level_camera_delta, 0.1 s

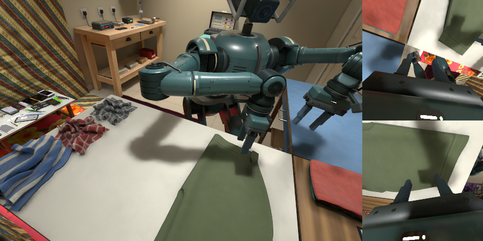R 231 392 390, -7 99 -10, 16 11 98, 59. L 449 341 450, -18 98 4, -96 -19 22, 50. Base. Camera 1275, 4 62 78, 100 -7 0

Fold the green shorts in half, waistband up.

R513521530501514497500 L500500500 B500500500
